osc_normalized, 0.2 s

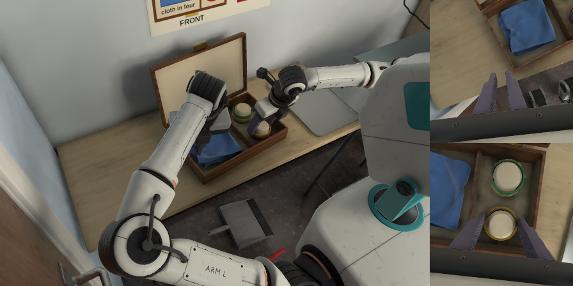R 534 -41 866, 31 3 -95, 10 -99 0, 68. L 453 240 993, 25 2 -97, -25 -96 -8, 19. Base. Camera -22 452 1652, 55 -32 -77, -48 -88 2

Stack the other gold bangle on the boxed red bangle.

[0.002, 0.000, -0.029, 0.000, 0.000, 0.000, -0.31, 0.000, 0.000, 0.000, 0.000, 0.000, 0.000, 0.71, 0.000, 0.000, 0.000]
